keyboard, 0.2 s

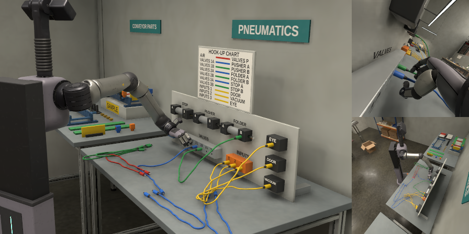R 70 572 1843, 57 81 -17, 31 -40 -86, 16, tips 13 19 90, 14 60 91, 5 36 60, -8 34 54. Base. Camera 1488, 0 23 97, 100 -1 0

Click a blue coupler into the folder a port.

> a19 r14 s12 i1 e3 x1 ring 0 0 1
